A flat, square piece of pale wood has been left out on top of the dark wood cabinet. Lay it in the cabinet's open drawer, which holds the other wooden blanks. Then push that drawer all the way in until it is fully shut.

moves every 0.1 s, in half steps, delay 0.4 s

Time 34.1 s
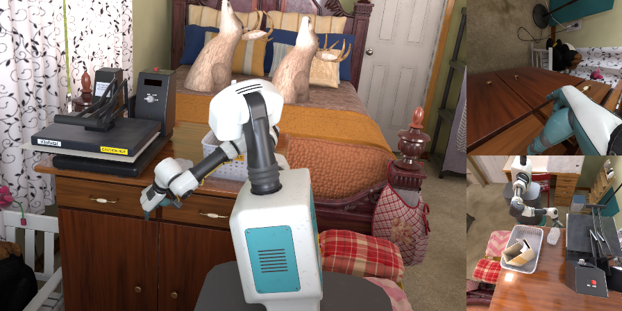C522 R453697619524570568414548482068t515491623i515604624m506544574r490540566l478539559e532614609

R496482446t500496500
R495486459t502498500
R496488471
R500492479
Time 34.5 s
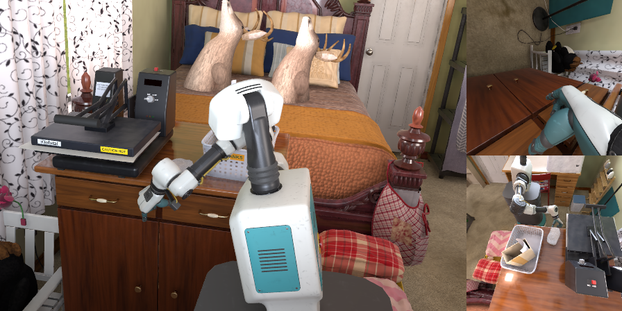C522 R452695612524570568414548482067t513492623i515604624m506544574r490540566l478539559e526608607

Rt501500500
R501496496
hold
hold
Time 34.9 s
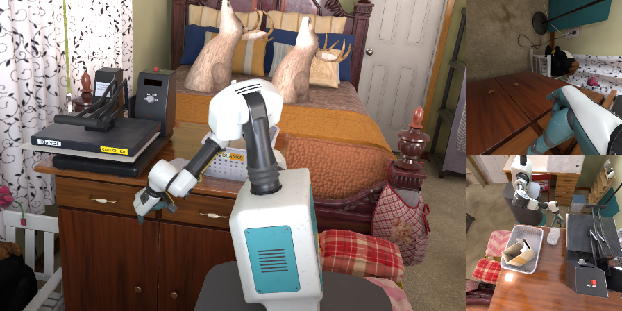C522 R450692603524569568414548482071t514488623i515604624m506544574r490540566l478539559e519599604

hold
hold
hold
hold
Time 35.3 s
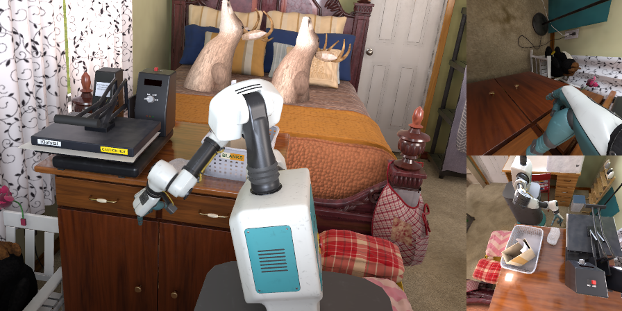C522 R450692602524570568414548481071t515488623i515604624m506544574r490540566l478539559e518598603

hold
hold
hold
hold
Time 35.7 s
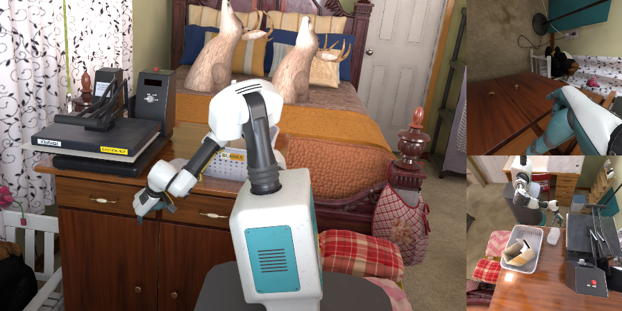C522 R450692602524570568414548481071t515488623i515604624m506544574r490540566l478539559e518598603

hold
hold
